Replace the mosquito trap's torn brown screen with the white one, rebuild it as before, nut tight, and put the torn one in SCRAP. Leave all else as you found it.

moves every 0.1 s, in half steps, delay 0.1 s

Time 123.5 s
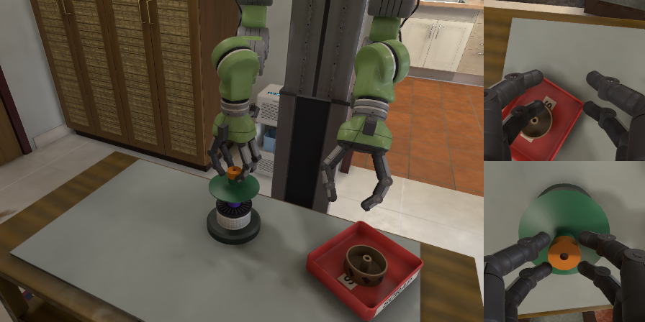C532 R496607409500600500589500455028t518479647i518522647m482522647r482478646e504562484 L549593367479582447407499536043t518530647i518471647m482470646r482529646e587579463

R500500503500384500500
R500500503500384500500
R500502503500386500500
R500500503500386500500
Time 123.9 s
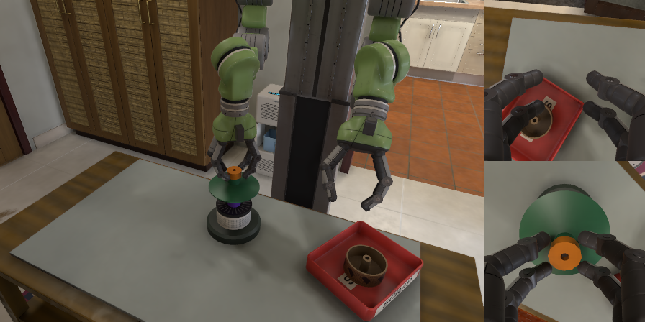C532 R496607409500600500594500535028t518479647i518522647m482522647r482478646e504558485 L549593367479582447407499536043t518530647i518471647m482470646r482529646e587579463

R500500503498384499500
R500500503498384499500e500488500
R500502503499384502500e500498497 Le500490500
R500502503499386502500
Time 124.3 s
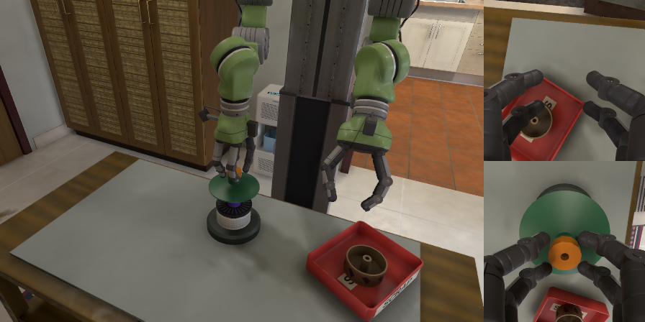C532 R496607409500600500537500593028t518479647i518522647m482522647r482478646e504555485 L549593367479582447407499536043t518530647i518471647m482470646r482529646e587579463

R499500502500386500500e498496496
R499502504500384500500
R500502503500384500500e498500496 Le498498493
R500500503500384500500
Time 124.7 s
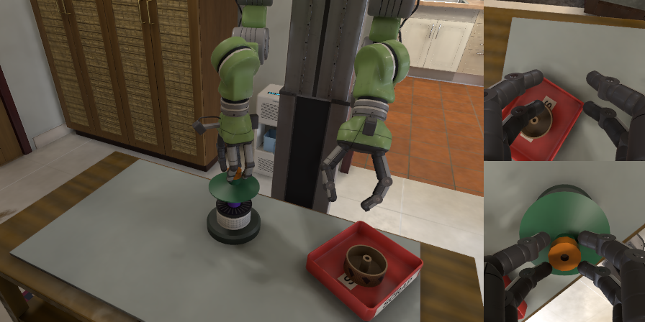C532 R496607409500600500456500590028t518479647i518522647m482522647r482478646e504555485 L549593367479582447407499536043t518530647i518471647m482470646r482529646e587579463

R499500502500386500500e498500496 Le498494496
R499498502498386499500e498500496
R500502503500384500500
R500500503500392500500t500503500i500497500m500497500r500502500e500486497
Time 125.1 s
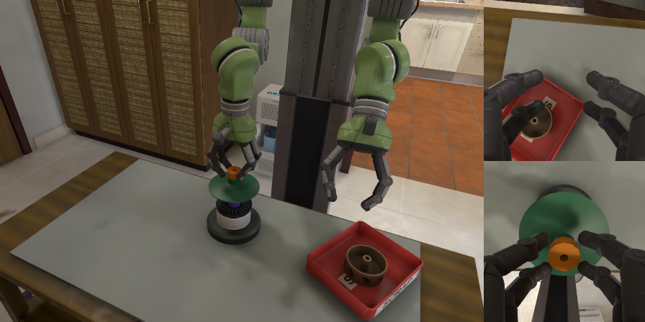C532 R496607409500600500404500528028t518479647i518522647m482522647r482478646e504555485 L549593367479582447407499536043t518530647i518471647m482470646r482529646e587579463

R500500503500430500500t500505500i500494500m500495500r500504500
R500500503500472500500t500505500m500495500r500504500
R500502503t500505500i500494500m500495500r500504500
Rm500495500r500504500
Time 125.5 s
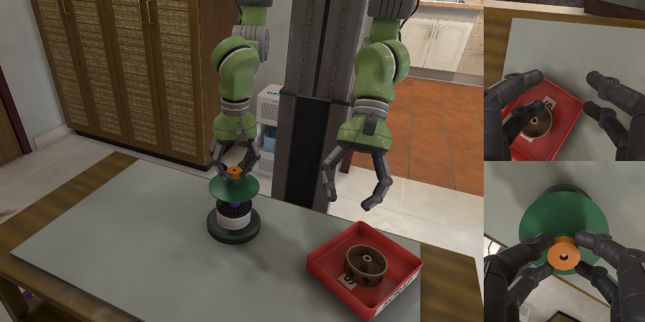C532 R496607409500600500403500476019t518483647i518518647m482518647r482481646e504554485 L549593367479582447407499536043t518530647i518471647m482470646r482529646e587579463

Rt500501500i500498499m500498499r500501500
Rt500504498i500493497m500494497r500505498
R500502503498508499500t500508497i500488495m500489496r500510496
R500502503498546499500t500508497r500510496
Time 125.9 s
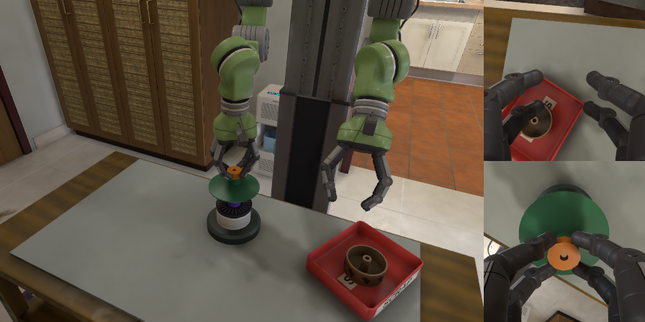C532 R496607409500600500403500477013t518485646i518514646m482515646r482484646e504554485 L549593367479582447407499536043t518530647i518471647m482470646r482529646e587579463

R500500503500588500500
R500500503500610500500
R500500503500616500500t500508497i500489496m500490496r500510497
R500500503500616500500t500509496i500487495m500488495r500512496
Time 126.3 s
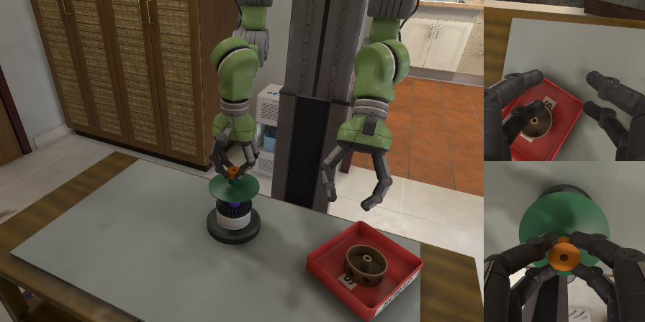C532 R496607409500600500407500538011t519486646i518513646m482514646r482485645e504557485 L549593367479582447407499536043t518530647i518471647m482470646r482529646e587579463

R500500503500616500500t500510496i500486494m500486494r500513495
R500500503500616500500
R500500503500614500500
R502500501500614500500
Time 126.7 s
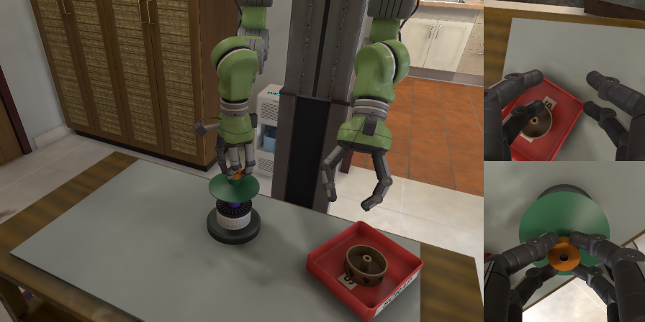C532 R496607409500600500466500594010t519487646i518513646m482513646r482486646e504562485 L549593367479582447407499536043t518530647i518471647m482470646r482529646e587579463

R500500500500616500500m500487495
R499500502500616500500
R499502502500616500500
R500502500500616500500
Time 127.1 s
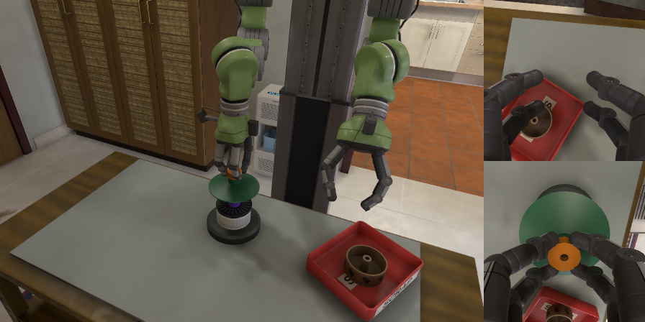C532 R496607409500600500547500588010t519487646i518513646m482513646r482486645e504566483 L549593367479582447407499536043t518530647i518471647m482470646r482529646e587579463

R499502502500614500500e501500493
R499502502500614500500t500508497i500487495m500488495r500511496e501492496
R499502502500616500500e501492496
R499502502500616500500e499496494
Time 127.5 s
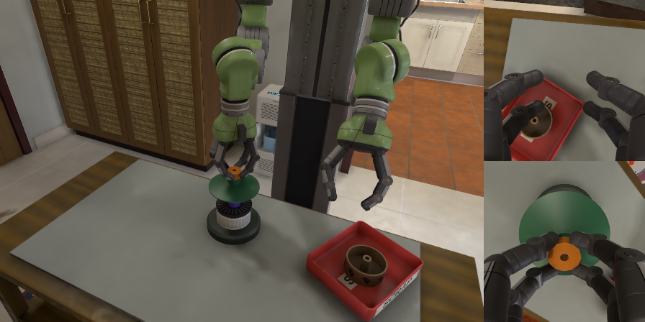C532 R496607409500600500597500525010t519487646i518513646m482514646r482486645e504568483 L549593367479582447407499536043t518530647i518471647m482470646r482529646e587578464

R499502502500616500500e499494494
R499502502500616500500t499507497i500488495m500489496r500510496e499494494
R499502502500614500500e498494496
R499502502500614500500m500490496e498494496
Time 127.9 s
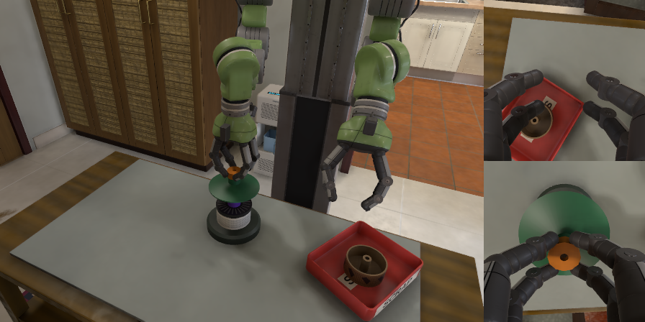C532 R496607409500600500583500445010t519487646i518513646m482513646r482486646e504568483 L549593367479582447407499536043t518530647i518471647m482470646r482529646e587578464

R499502502500616500500e498494496
R499502502500616500500t500508496m500489495e498494496
R499502502500616500500e498496496
R499502502498614499500t500509496i500487495m500488495r500512495e497498498
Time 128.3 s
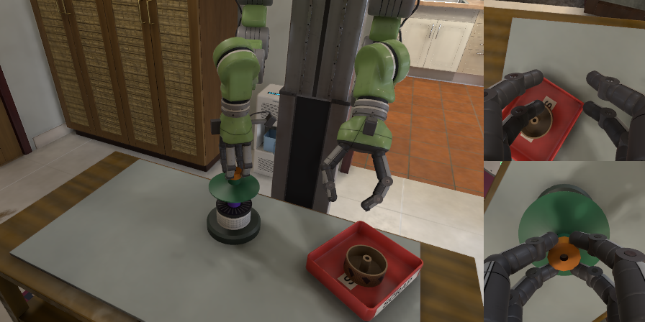C532 R496607409500600500515500401010t519487646i518513646m482513646r482486646e504568483 L549593367479582447407499536043t518530647i518471647m482470646r482529646e587578464

R498502503498616499500m500488495
R498502503500616500500t500510496r500513495 L500500503
R499502502500608500500t500507497i500490496m500491496r500510496
R500502503500570500500t500502499i500496499m500497499r500503499
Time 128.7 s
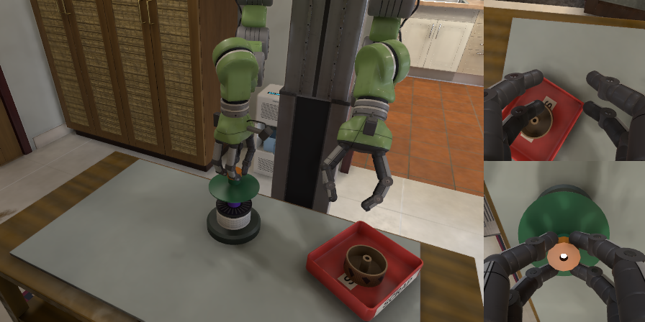C532 R496608409500600500437500422010t519487646i518513646m482513645r482486645e504570482 L549593367479582447407499536043t518530647i518471647m482470646r482529646e587578464

R500502503500528500500t500499500i500501500m500501500r500499500
Rt500499500i500501500m500501500r500499500
Rt500498500i500502500m500502500r500498500
Rt500498500i500502500m500502500r500498500
Rt500495500i500506500m500505500r500495500
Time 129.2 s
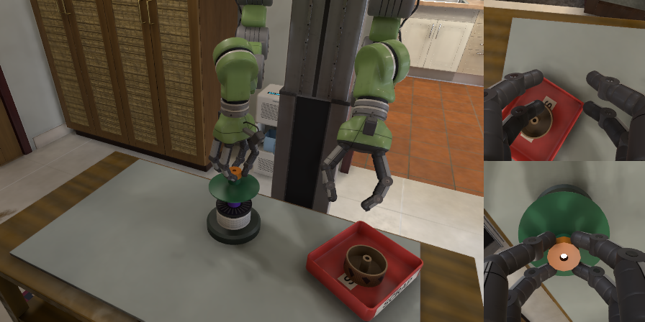C532 R496607409500600500422500437015t519484646i518515646m482516646r482484646e504571481 L549593367479582447407499536043t518530647i518471647m482470646r482529646e587578464

Ri500508500m500506500r500493500
Rt500496501m500505501r500495501
R499500502500476500500r500498501
R499500502500432500500i500501501
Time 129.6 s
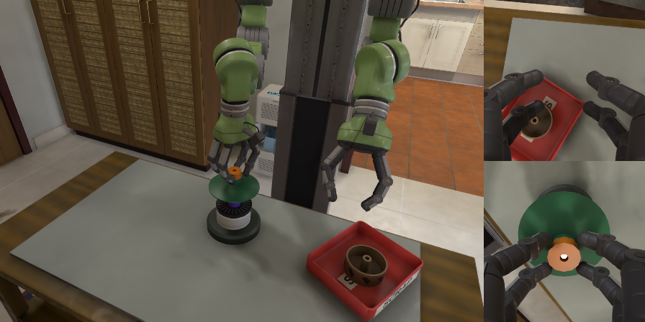C532 R496608409500600500423500436027t519479646i518522646m482521646r482478646e504572481 L549593367479582447407499536043t518530647i518471647m482470646r482529646e588578464

R500502503500398500500
R500502503500386500500e501474506 Le498498496
R500502503500384500500i500499500
R500500503498384499500
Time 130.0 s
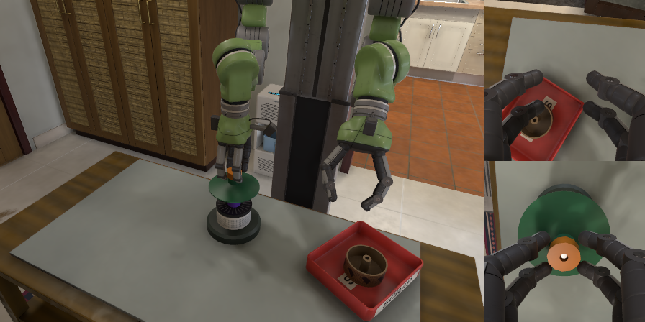C532 R496608409500600501485500401028t519478647i518522647m482522647r482478647e504569482 L549593367479582447407499536043t518530647i518471647m482470646r482529646e588578464

R500502503500386500500
R499500502500386500500
R499500502500384500500
R500500503500384500500
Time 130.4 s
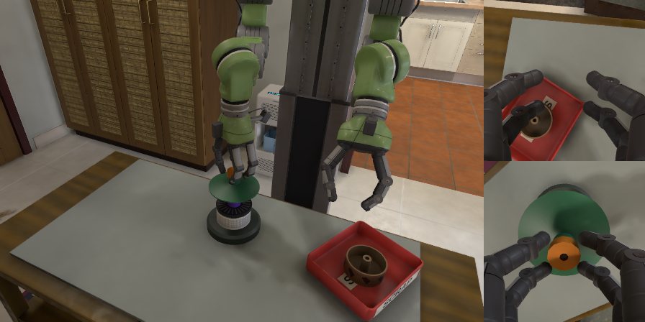C532 R496608409500600500563500422028t519478647i518522647m482522647r482478647e504565483 L549593367479582447407499536043t518530647i518471647m482470646r482529646e588578464

R500500503500386500500
R500500503500386500500
R500500503500386500500
R500502503500384500500
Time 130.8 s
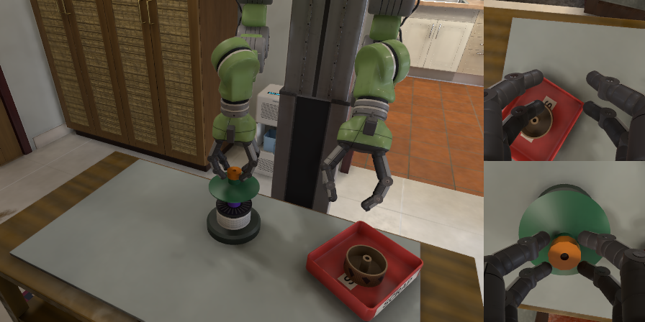C532 R496607409500600500600500494028t519478647i518522647m482522647r482478647e504561484 L549593367479582447407499536043t518530647i518471647m482470646r482529646e588578464

R500502503498384499500
R500502503498384499500
R500500503500386500500
R500500503499386502500
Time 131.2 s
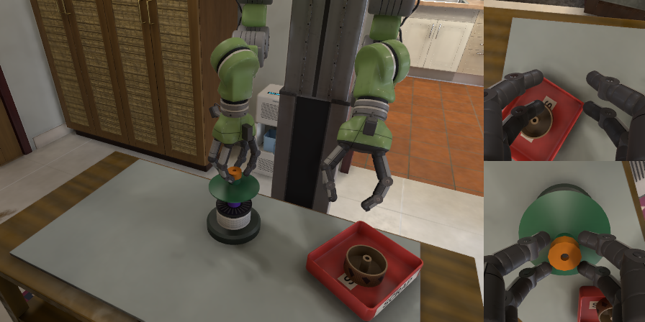C532 R496608409500600500571500570028t519478647i518522647m482522647r482478647e504557485 L549593367479582447407499536043t518530647i518471647m482470646r482529646e588578464

R500500503499384502500e500494497
R500502503500384500500
R499500502500384500500e498498496
R499498502500386500500
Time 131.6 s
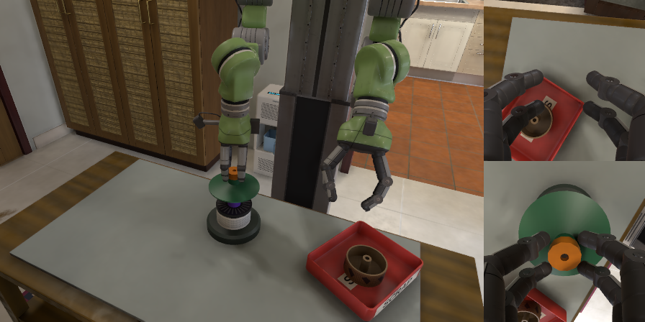C532 R496607409500600500496500600028t519478647i518522647m482522647r482478647e504555485 L549593367479582447407499536043t518530647i518471647m482470646r482529646e587579463

R499502504500386500500
R500500503500384500500
R500502503500384500500
R500500503498384499500
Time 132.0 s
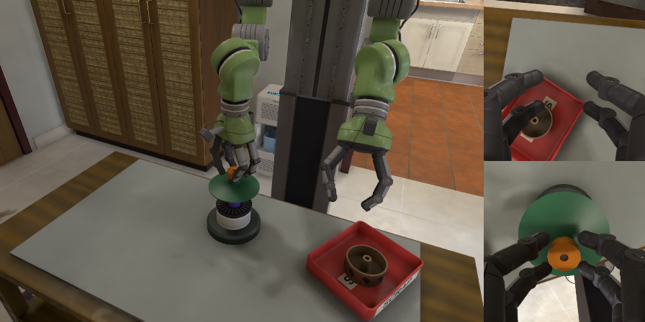C532 R496607409500600501423500564028t519478647i518522647m482522647r482478647e504553486 L549593367479582447407499536043t518530647i518471647m482470646r482529646e587579463

R500500503498384499500
R500500503500386500500
R500500503500410500500t500506500i500494500m500495500r500505500
R500502503500452500500
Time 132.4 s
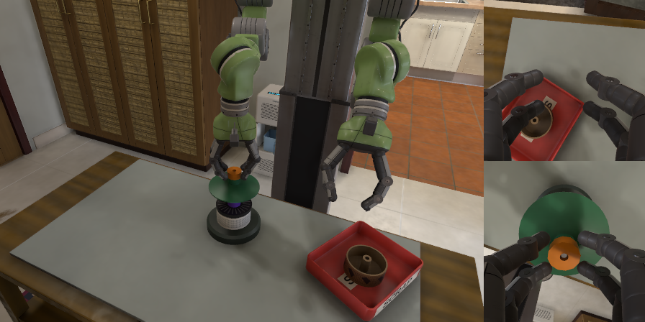C532 R496607409500600500401500488027t519479647i518522647m482522647r482478647e504549486 L549593367479582447407499536043t518530647i518471647m482470646r482529646e587579463

Rt500506500i500494500m500495500r500505500
Ri500496500m500495500r500505500
Rt500504498i500495498m500495498r500505498
Rt500508497i500489496m500489496r500510496
Rt500511495i500484493m500485493r500515493
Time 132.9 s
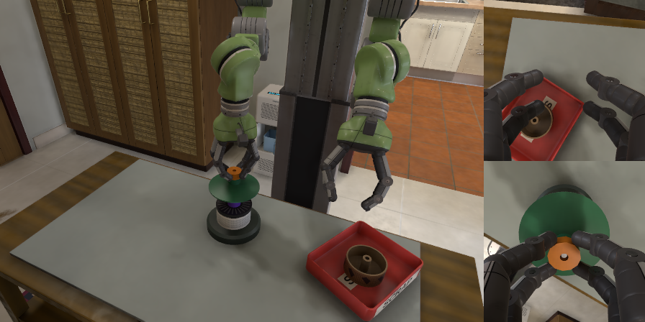C532 R496607409500600500403500476013t519486646i518515647m482515646r482484646e504548486 L549593367479582447407499536043t518530647i518471647m482470646r482529646e587579463

R499500502500524500500t499508497i500487495m500488495r500512495e498518496 Le498494496
R500500503500568500500t499506498i500491497m500491497r500510497
R500500503500602500500i500491496r500511496
R500500503500614500500t500508497i500489496m500489496r500512496
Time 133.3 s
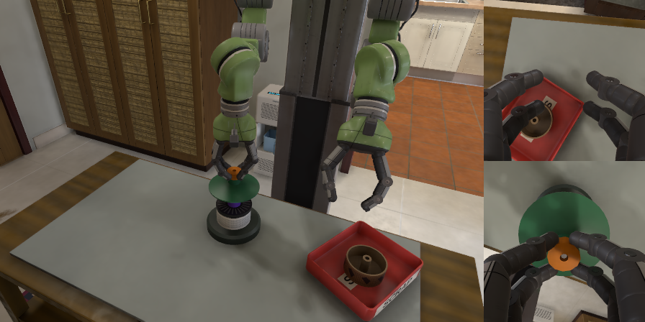C532 R496607409500600500400500507010t519487646i518513646m482514646r482485646e504552486 L549593367479582447407499536043t518530647i518471647m482470646r482529646e587579463

R500500503500616500500i500487495m500487495r500513495
R500500503500616500500i500488495
R500500503500614500500t500507497i500489495m500488495r500511496
R500500503500614500500t500506497i500490496m500490496r500510496
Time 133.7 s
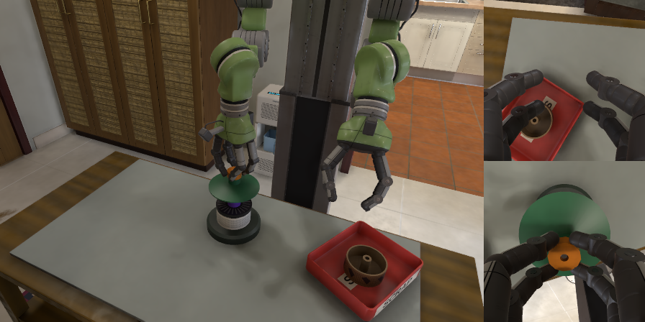C532 R496608409500600500438500579009t519488646i518513646m482514646r482486646e504557485 L549593367479582447407499536043t518530647i518471647m482470646r482529646e587579463

R500502503500614500500i500491496m500491496r500509496
R500502503500614500500t499505498r500509497
R500500503500614500500t499506498i500490496m500490496r500510496
R502500501500616500500t499508497i500487495m500487495r500513495
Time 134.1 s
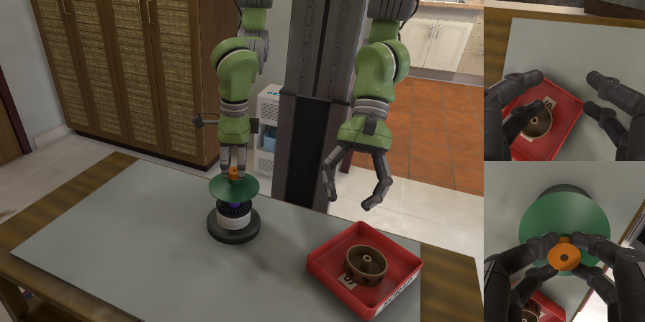C532 R496608409500600500516500599010t519488646i518513646m482514646r482485646e504562485 L549593367479582447407499536043t518530647i518471647m482470646r482529646e587579463

R500502500500614500500t500509496
R502502501500614500500
R500502503500614500500t500507497r500512495
R500502500500614500500
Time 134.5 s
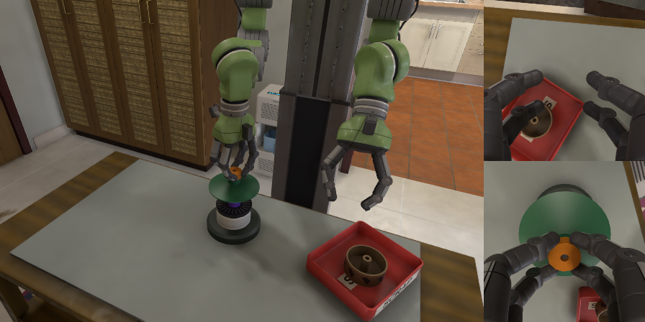C532 R496608409500600499583500555009t519488646i518513646m482514646r482486646e504567484 L549593367479582447407499536043t518530647i518471647m482470646r482529646e587579463

R500502500501616498500i500488495m500488495r500511495e499500492
R499502502500614500500e499490494
R499502502500614500500e500490497 Le498498496
R499502502500614500500
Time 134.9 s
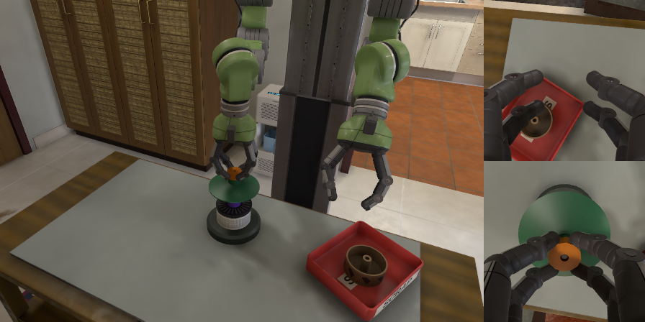C532 R496608409500600500597500476009t519488646i518513646m482514646r482486645e504568483 L549593367479582447407499536043t518530647i518471647m482470646r482529646e587578463

R499502502500616500500e501498493
R499502502500616500500i500487495r500513495e501494496
R499502502500614500500e501492496
R499502502500614500500t499508496i500487494m500487495e501496496
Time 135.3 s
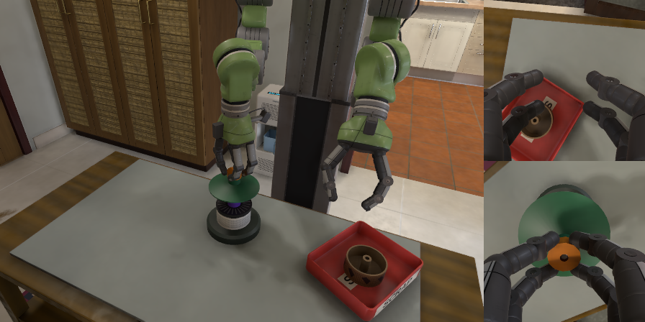C532 R496608409500600500547500412009t519488646i518513646m482513645r482486645e504569483 L549593367479582447407499536043t518530647i518471647m482470646r482529646e587578463

R499502502500614500500e501496496
R499502502500616500500t499506498i500492497m500492497r500509497e500496497
R498502503498616499500t500507497i500491496m500490496r500510496
R498502503498616499500t500509496i500490496m500488495r500512496
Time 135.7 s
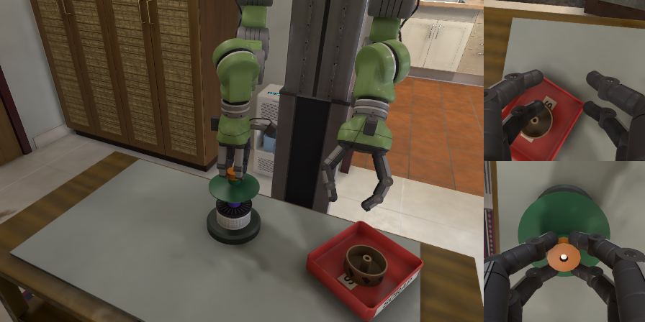C532 R496608409500600501468501405010t518486646i518512645m482514646r482486645e504569482 L549593367479582447407499536043t518530647i518471647m482470646r482529646e587579463

R499502502500592500500t500505498i500495498m500493498r500505498
R499502502500548500500t500501500i500501500m500499500r500499500
Rt500500499i500502500m500501500r500497500
R500502503500504500500t500499499i500503500r500497500
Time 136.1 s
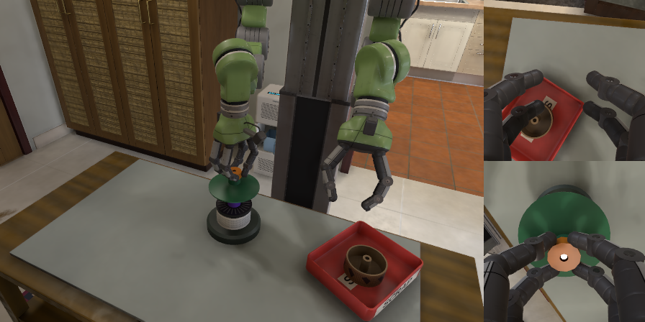C532 R496608409500600500426500433011t518485647i518511645m482515646r482487645e504571482 L549593367479582447407499536043t518530647i518471647m482470646r482529646e587579463

Rt500499499i500504500m500501499r500496500
Rt500498500i500505501m500502500r500494501
Rt500495501i500510502m500505500r500490502
Rt500495501i500513503m500505501r500488503
Ri500515503r500486503
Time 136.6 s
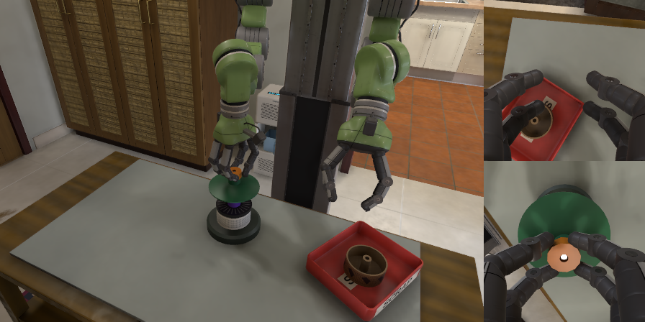C532 R496608409500600500425501433014t518482646i518512644m482518646r482486644e504572482 L549593367479582447407499536043t518530647i518471647m482470646r482529646e587579464

Ri500507501r500494501
Ri500500499r500501500
Ri500497500r500504500
R499494502t500494500i500504500m500506500r500498500
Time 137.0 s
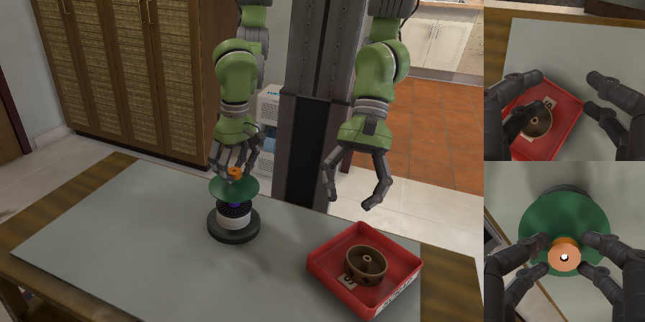C532 R496608409500600500425500434030t518478647i518524647m482522647r482474647e504572482 L549593367479582447407499536043t518530647i518471647m482470646r482529646e587579464

R499482502r500496500
R495464503497500500500
R487448507496502502500i500502500
R470450512489508504500m500501500
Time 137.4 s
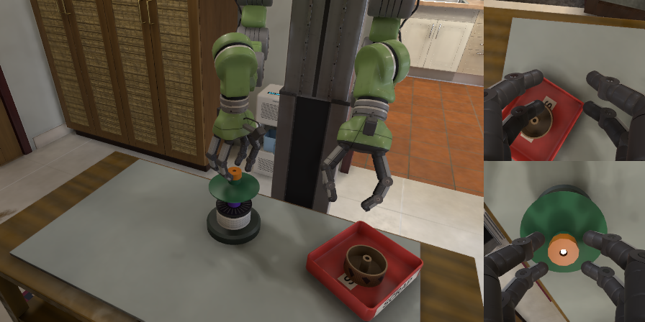C532 R496604409500600500425500434039t518473647i518528647m482527647r482473647e504569481 L549593367479582447407499536043t518530647i518471647m482470646r482529646e587579464

R448468517481514505500e483506528
R430484521473516504500e477530538 Le497496495
R420488524469518506500
R417488524469520506500
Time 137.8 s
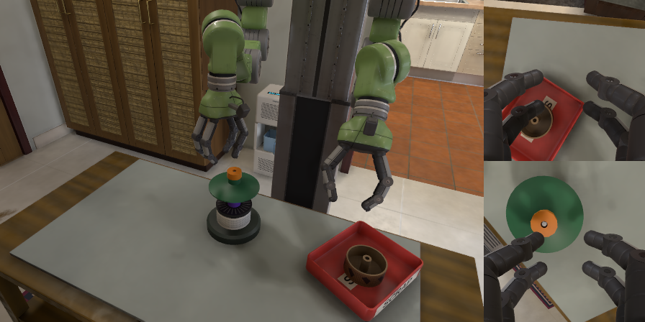C532 R486596411497599487420490441040t518472647i518528647m482528647r482472647e501570487 L549593367479582447407499536043t518530647i518471647m482470646r482529646e587579463

R423490523472520506500 L499500502498500499500
R439492518478516505500
R459494513485510506500
R477498507492506504500
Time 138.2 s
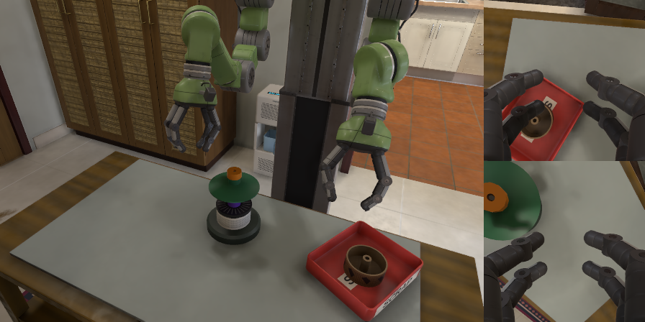C532 R470593415490594468413476456040t518472647i518528647m482528647r482472647e496580495 L549593367479582447407500536043t518530647i518471647m482470646r482529646e587579464

hold
hold
hold
hold
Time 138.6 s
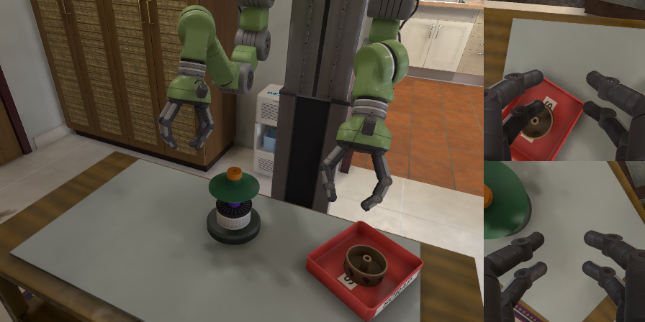C532 R467593415488593465413473459040t518472647i518528647m482528647r482472647e495581496 L549593367479582447407500536043t518530647i518471647m482470646r482529646e587579464

R500502503
R500504503
hold
R502502501
hold
